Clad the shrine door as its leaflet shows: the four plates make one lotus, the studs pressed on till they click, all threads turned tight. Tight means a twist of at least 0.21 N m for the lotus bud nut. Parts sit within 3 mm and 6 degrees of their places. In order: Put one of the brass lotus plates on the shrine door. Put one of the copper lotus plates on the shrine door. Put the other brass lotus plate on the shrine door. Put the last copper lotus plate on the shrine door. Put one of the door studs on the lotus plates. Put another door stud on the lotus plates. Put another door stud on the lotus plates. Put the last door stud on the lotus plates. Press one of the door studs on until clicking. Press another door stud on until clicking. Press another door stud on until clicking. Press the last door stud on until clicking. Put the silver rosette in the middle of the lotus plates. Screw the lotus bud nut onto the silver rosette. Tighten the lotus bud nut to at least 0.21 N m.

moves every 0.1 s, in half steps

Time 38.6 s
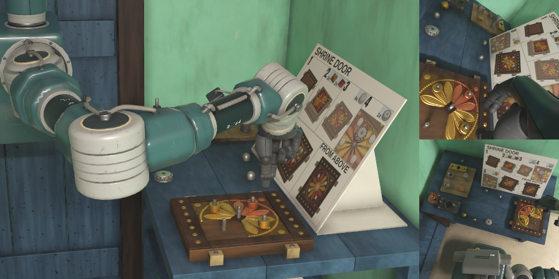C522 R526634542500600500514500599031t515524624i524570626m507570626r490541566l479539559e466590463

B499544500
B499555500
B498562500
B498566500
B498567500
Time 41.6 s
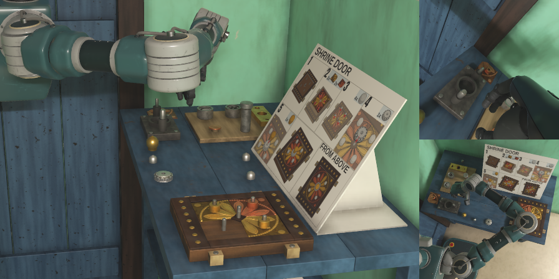C522 R484637662500600499461501592031t515524624i524570626m507570626r490540566l479539559e483587561

R449506627502462501500e549502634
R449508627503464499500
R449510622501468498500
R452520617500472500500e514520629
R456534606500476500500e504526618
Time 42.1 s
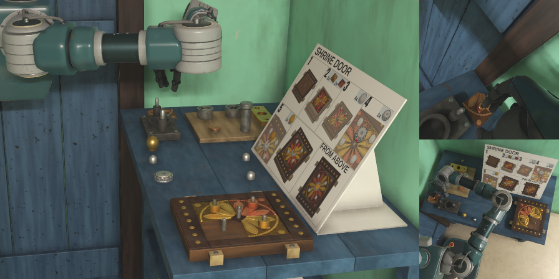C522 R471639694500600499435501576031t515524624i524570626m507570626r490540566l479539559e492589596

R465550581503484499500e498532588
R476554555503492499500e495530559
R488536526e496520528
R495512509e499508511
R499500502501500498500e500502500
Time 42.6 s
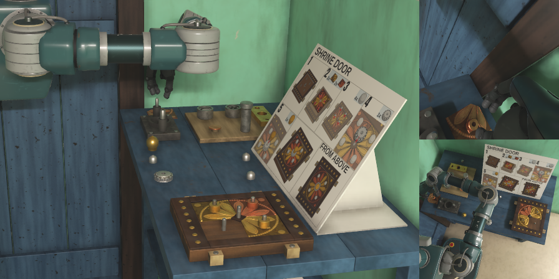C522 R466649706500600500429500570031t515524624i524570626m507570626r490540566l479539559e491594611

R498500499
hold
R500502500
R502520501
R502536501
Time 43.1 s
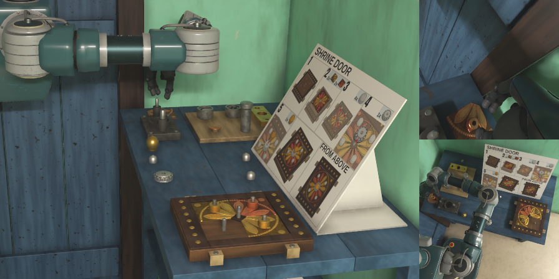C522 R466650706500600500429500570031t515524624i524570626m507570626r490540566l479539559e491595611

R502546501
R502544501
R500538500
R497528501
R497514501
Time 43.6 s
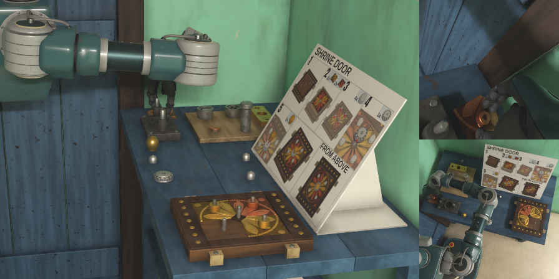C522 R467660706500600500429500570031t515524624i524570626m507570626r490540566l479539559e491601611

R497504501
hold
hold
R499474502e501480498
R499448502
R499438502
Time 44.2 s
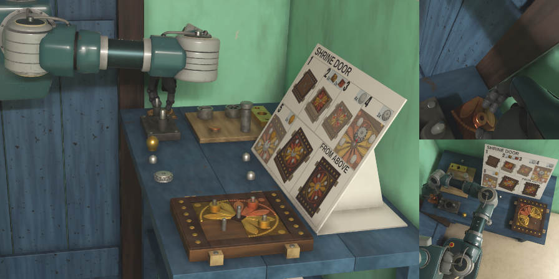C522 R467656707500600500429500570031t515524624i524570626m507570626r490540566l479539559e491598611

R496448500
R497466501
hold
hold
hold
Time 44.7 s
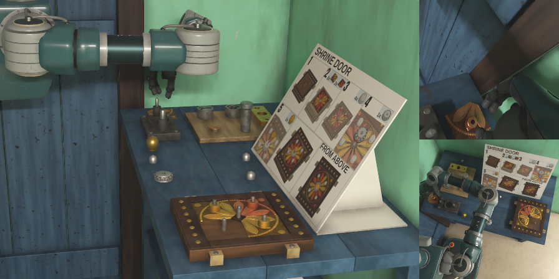C522 R467649707500600500429500570031t515524624i524570626m507570626r490540566l479539559e491595611

R497518501
R497538501
R498548499e499522502
R497544501
R496536500
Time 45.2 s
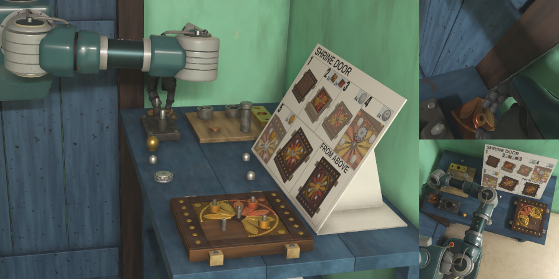C522 R467658706500600500429500570031t515524624i524570626m507570626r490540566l479539559e491599611

R496528500
R498514499
hold
R499500502
hold
R497496501
R497474501
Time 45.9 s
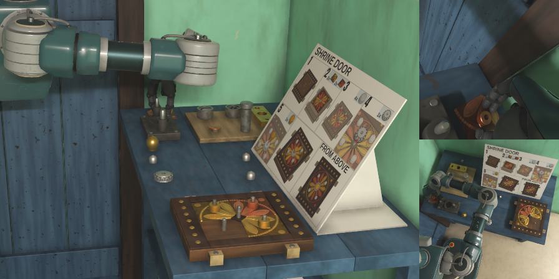C522 R466661706500600500429500570031t515524624i524570626m507570626r490540566l479539559e491601611

R497450501
R497440501
R497446501e501470503
R499466502e501476498
hold
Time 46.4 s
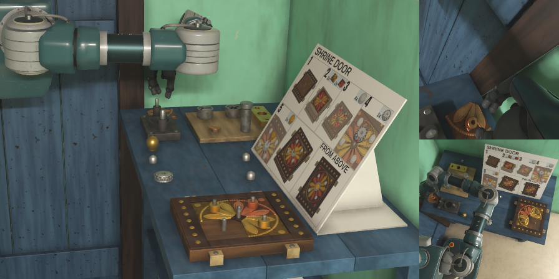C522 R467648707500600500429500570031t515524624i524570626m507570626r490540566l479539559e491594611

hold
hold
R497520501
R497538501
R497548501
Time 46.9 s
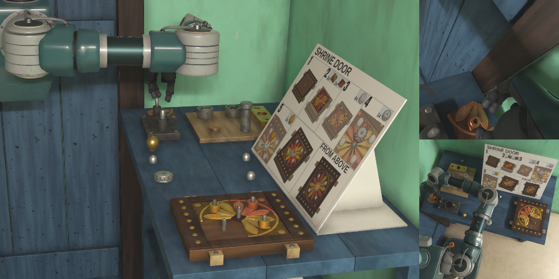C522 R466652706500600500429500570031t515524624i524570626m507570626r490540566l479539559e491596611

R497546501
R496540498
R498528499
R497514501
hold
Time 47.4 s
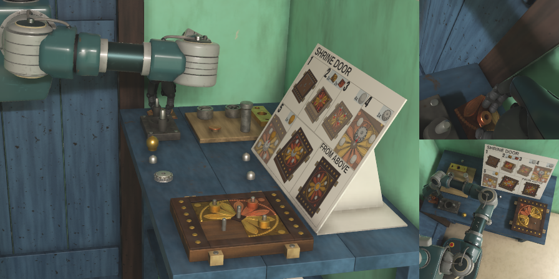C522 R466661706500600500429500570031t515524624i524570626m507570626r490540566l479539559e491601611

R497500501
hold
Ri500500499
hold
R497486501
R497460501e502472501
R499442502
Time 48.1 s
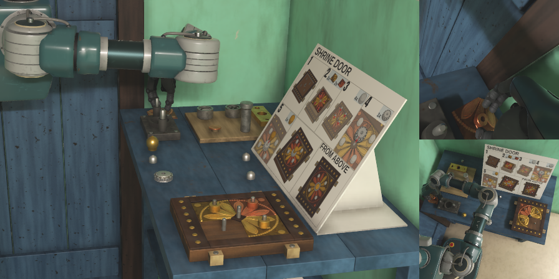C522 R466656706500600500429500570031t515524624i524570625m507570626r490540566l479539559e491599611

R499440502
R497458501
R497478501
hold
hold
hold
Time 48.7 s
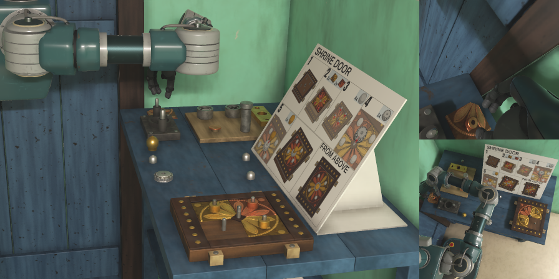C522 R466649706500600500429500570031t515524624i524570625m507570626r490540566l479539559e491594611

R497518501
R497538501
R499548502
R499546502e498522504
R497536501
